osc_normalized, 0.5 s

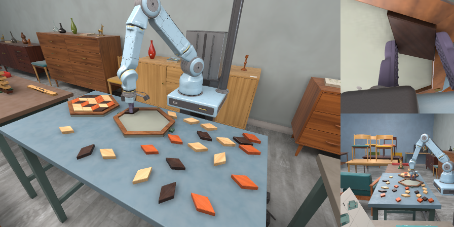R 430 -195 37, 0 -1 -100, -87 -50 0, 41. Base. Camera 1046 362 469, -78 -40 -49, -47 88 2

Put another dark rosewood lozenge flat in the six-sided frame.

[0.007, 0.000, 0.018, 0.000, 0.000, 0.000, -0.57, 0.000, 0.000, 0.000]
